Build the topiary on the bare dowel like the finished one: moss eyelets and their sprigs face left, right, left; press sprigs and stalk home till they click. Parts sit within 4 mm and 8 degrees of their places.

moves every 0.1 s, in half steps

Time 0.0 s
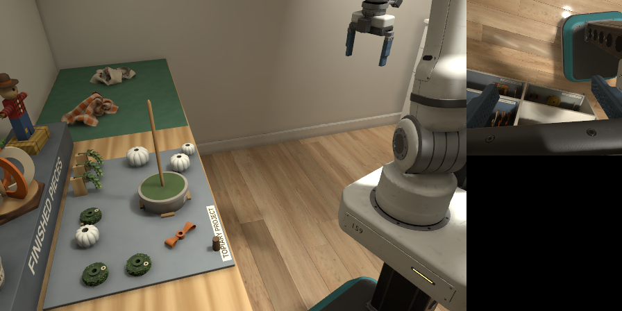C534 R598588507500600500557500418110e597496420

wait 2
R497500499 B500500499
B500500498
B500500497
B500500495
R498500501500498500500 B500500492
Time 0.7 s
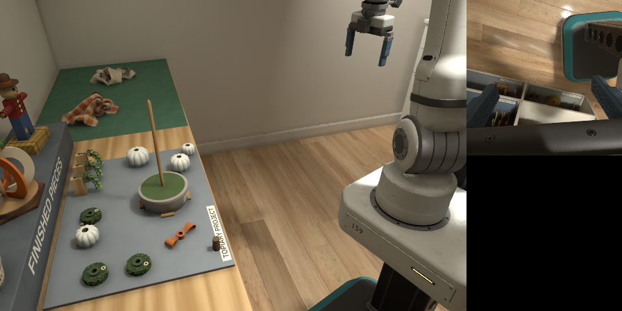C534 R598588507500600500557500418110e597496420

B500500490
R496500500 B500500488
R494498496 B500501487
R492498497500498500500 B500501485
R490500498 B500501484
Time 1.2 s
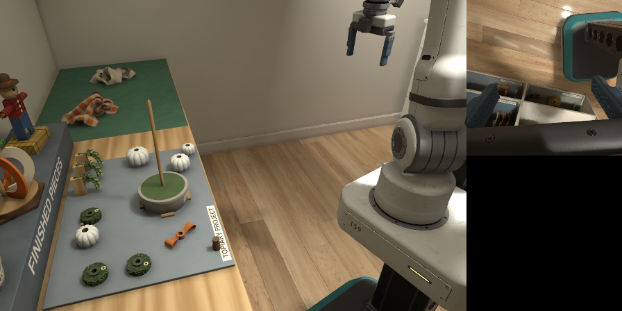C534 R599587508500600500556500417110e597496420

R488500499500496500500 B500502483
R487500497500496500500 B500502481
R487500495500496500500 B500502480
R485500496500496500500 B500502479
R483500497500496500500 B500503478
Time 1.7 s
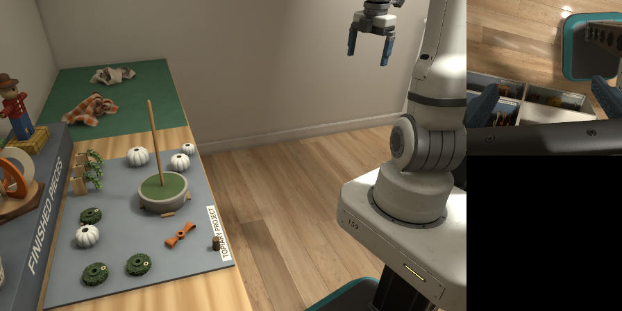C534 R599587508500600500556500417110e597496421

R483500497500494500500 B500503476
R483500497500494500500 B500503475
R480500496500494500500 B500504474
R480500496500494500500 B501504473
R478500495500494500500 B501505472
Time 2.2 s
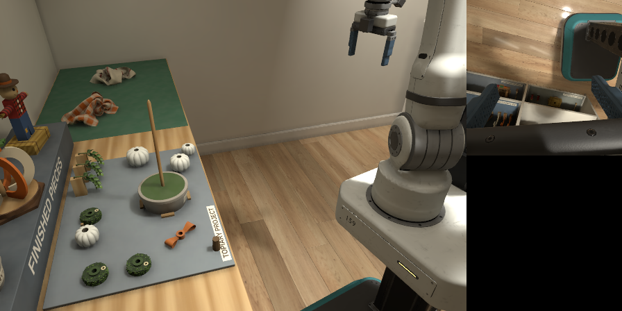C534 R600587508501600501555500417110e596496421

R476500496500494500500 B501505470
R476500496500494500500 B500505469
R475500494500492500500 B501506468
R473500495500492500500 B501506467
R473500495500492500500 B501507467
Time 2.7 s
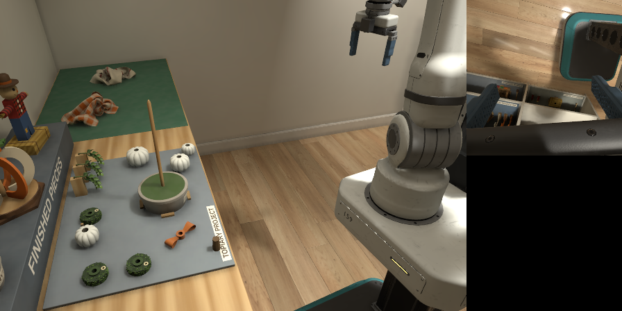C534 R601587508501600501554500416110e596496421

R469500495500492500500 B501507466
R471500494501490502500 B501507466
R469500495501490502500 B501508465
R467500496500490500500 B501508464
R469500495498492501500 B501509463
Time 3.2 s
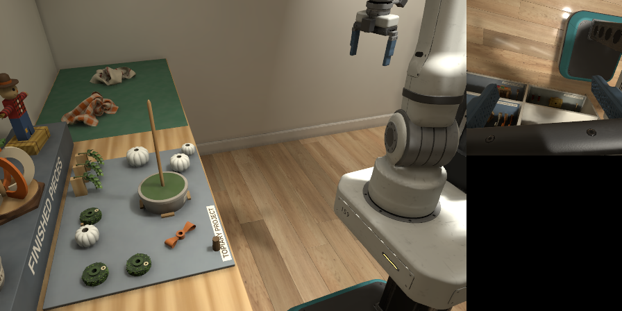C534 R601587508501600501555500416110e596495421

R466500494498492501500 B501509463
R466500494500490500500 B501510461
R465500493500490500500 B502510461
R463500493500490500500 B501511461
R464500495500490500500 B501511460
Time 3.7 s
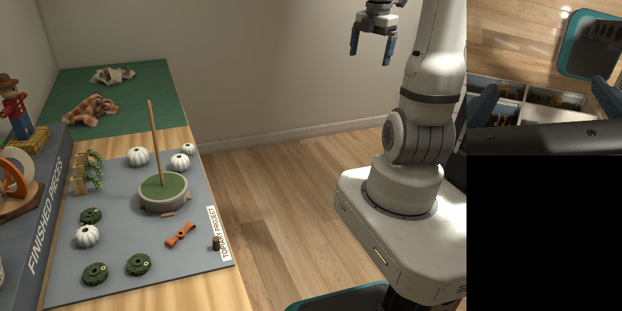C534 R601587508501600500554500416110e595495421

R466500494500490500500 B500511460
R463500493500490500500 B501512460
R460500495500488500500 B500512459
R462500494501488502500 B500513458
R462500496501490502500 B500513458
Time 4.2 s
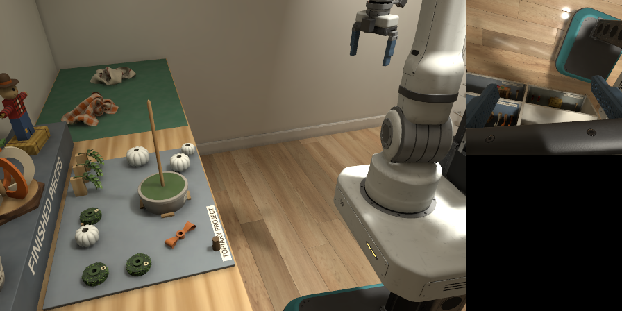C534 R601588508500600501554500416110e595495421

R462500494500490500500 B500513459
R460500495500488500500 B500513458
R462500494500488500500 B499514458
R463500493500490500500 B499514458
R462500494498490501500 B499514458
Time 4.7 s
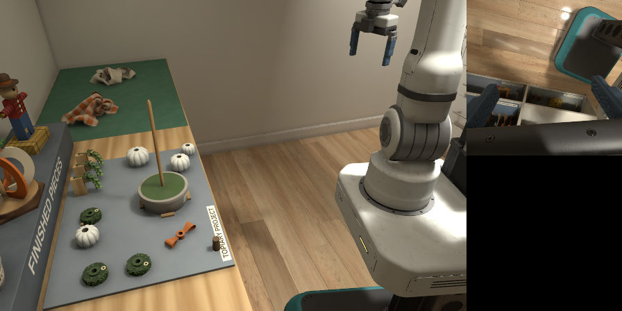C534 R601588508501600501554500416110e595495421

R460500495498490501500 B499515458
R462500494501488502500 B499515457
R463500493501488502500 B498515457
R464500495500490500500 B498516457
R462500496500490500500 B498516456
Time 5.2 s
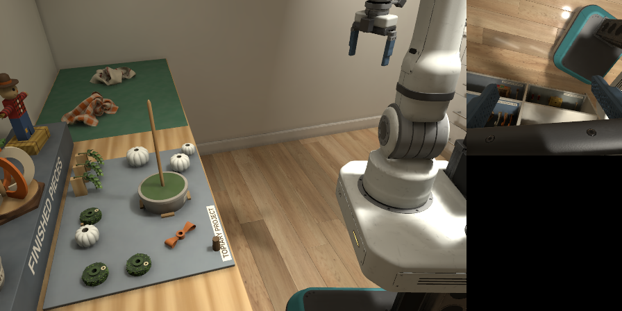C534 R600587508501600500555500416110e594494422

R461500497500490500500 B497516457
R462500494500490500500 B496516457
R464500495500490500500 B496516460
R461500497500488500500 B496516462
R460500495500488500500 B496517463
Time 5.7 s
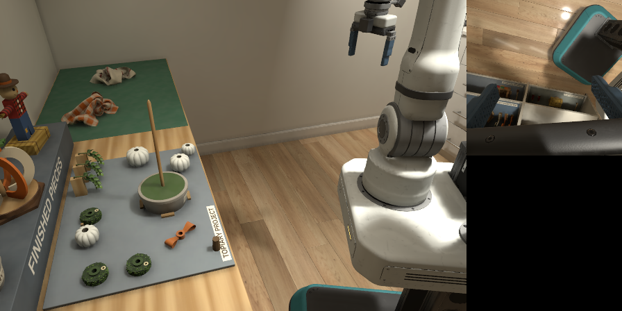C534 R600587508501600501555500416110e595494422

R462500494501488502500 B497517463
R462500496501490502500 B497517464
R465500497500490500500 B497517464
R469500495500492500500 B497517465
R467500496498490501500 B497517466
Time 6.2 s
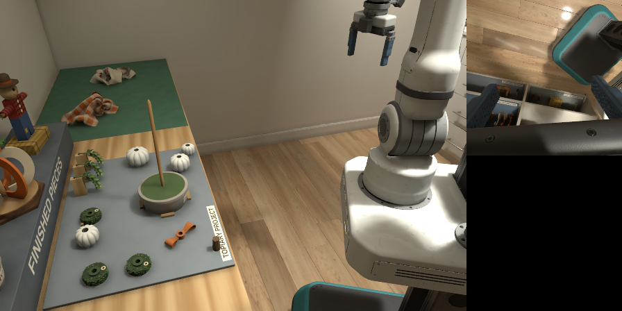C534 R599588508501600501555500416110e595494422

R467500496498490501500 B497518467
R469500495500490500500 B497518469
R467500496500492500500 B497518471
R467500496500492500500 B497518472
R470500497501492502500 B497518473
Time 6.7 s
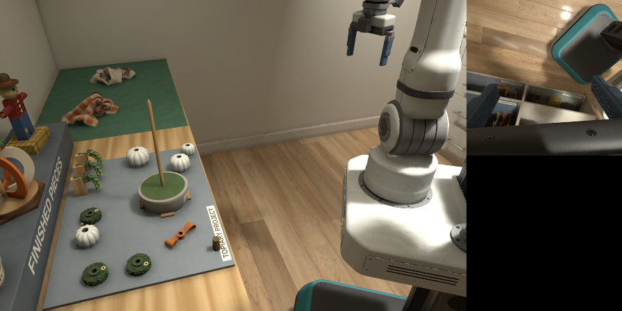C534 R599588508501600500556500417110e596494422

R471500496501492502500 B498518473
R473500495500492500500 B498518474
R474500497500492500500 B498518475
R477500498500494500500 B498518475
R480498496500494500500 B498518478
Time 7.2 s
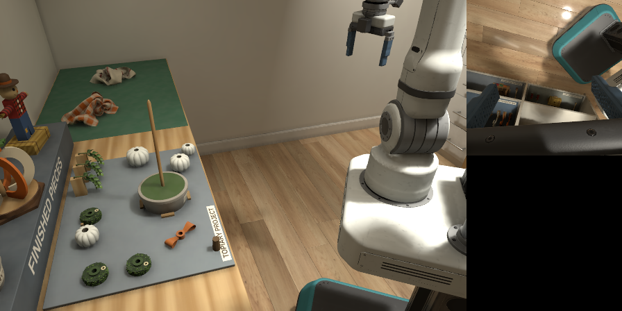C534 R598587508500600501556500417110e596494421

R477500498500494500500 B498518479
R479500497500494500500 B498518480
R480500496500494500500 B499518482
R479500499500494500500 B499518483
R484500499 B498518484
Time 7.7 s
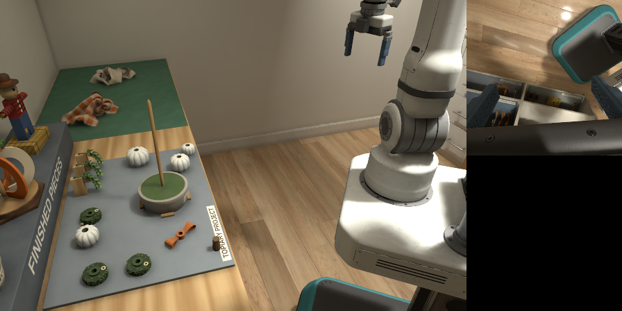C534 R597588508501600501557500418110e596494421

R486500498501496502500 B498518485
R487500497500496500500 B498518487
R486500498500496500500 B499518489
R486500498498496501500 B499519491
R487500497 B499519492
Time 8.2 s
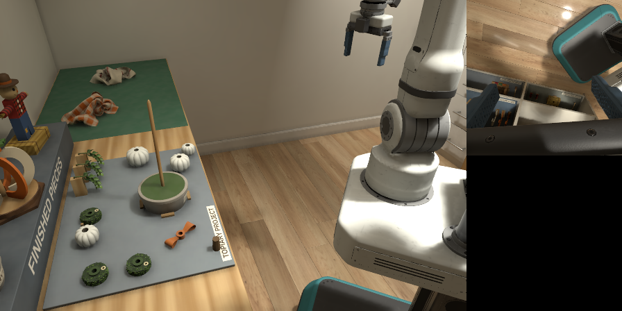C534 R596587507500600500558500418110e597494421

R491500500500498500500 B499519492
R495500498
R506500499
R515500499500502500500 B500519496
R515500499 B502519496
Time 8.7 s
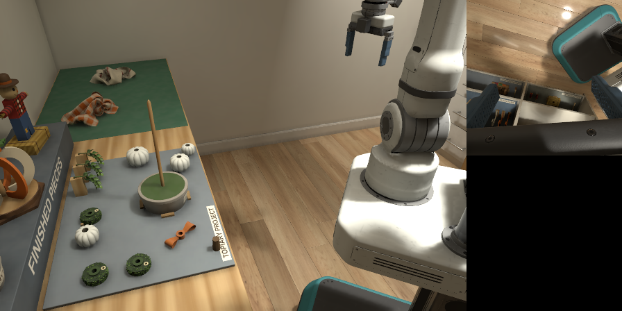C534 R598587507500600501557500418110e597494421

R512500497 B504519496
R511500495 B507519496
R516500492 B509519496
R520500490 B511518493
R529500490500502500500 B512518490
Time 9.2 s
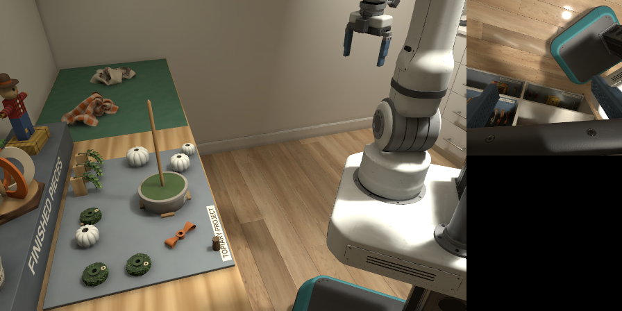C534 R596588507500600501559500419110e593494421

R535500490 B514518488
R537500489500502500500 B515517485
R537500489500502500500 B516517483
R537500489 B516517482
R537500489500502500500 B517516482
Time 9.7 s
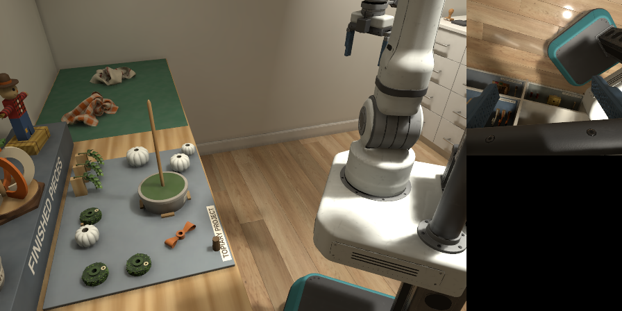C534 R597588507500600501558501418110e586494422

R534500488 B516516482
R530500488 B516516482
R528500489 B515516482
R528498489 B515516482
R524498490 B513516482
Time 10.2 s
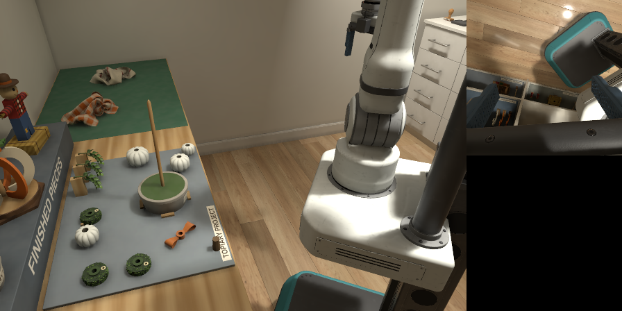C534 R597587507500600501557501418110e578494423

R522500491 B512515482
R519500493 B510515482
R515500495 B508515481
R509500496 B505515481
R507500496
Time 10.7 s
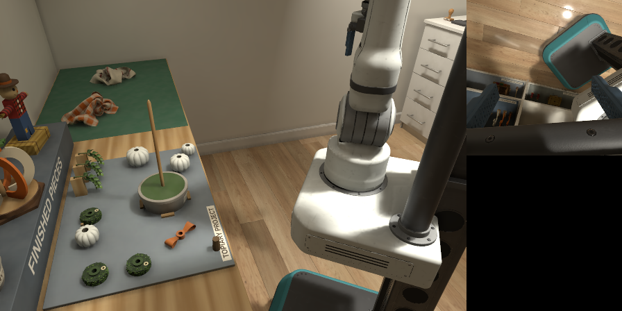C534 R598588507500600501556501417110e573494425

R502500499
R496500502
R490500503500498500500
R489500501500496500500
R489500501
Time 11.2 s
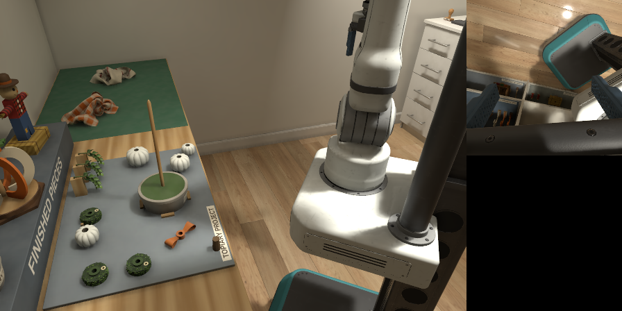C534 R598588507500600501556501417110e573494425

hold
hold
R497500499500500500494 B500500500
R481504498501494497500
R461510497502488495500
R433518495504480494500
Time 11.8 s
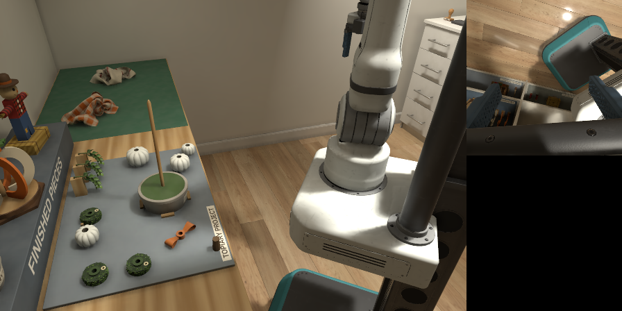C534 R594589507502600501560500420104e573494423

R413524496507476492500
R396528493509470491500
R390530494509468491500
R387530493510466493500
R386530494512468492500
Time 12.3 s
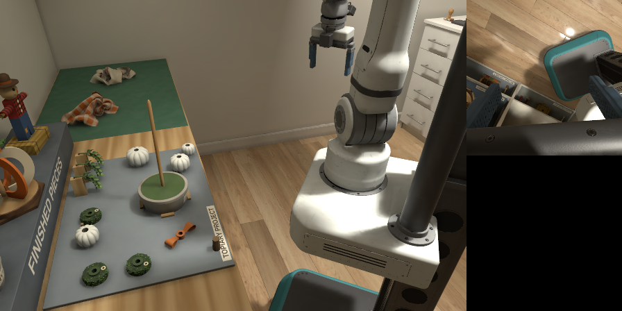C534 R569595506508599510578500437104e574494419

R384530495512468492500
R384532495513466494500
R384532495512466497500
R385530492513466496500
R383528493513468496500
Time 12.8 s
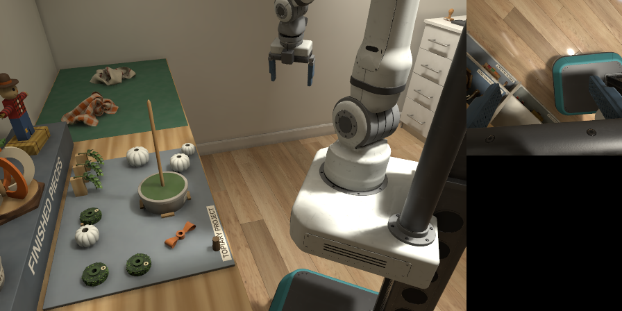C534 R540603504510597523592500462104e574494425

R383530493513468496500
R381530494514468497500
R381530494515466499500
R379530495513466500500
R380532496512466501500
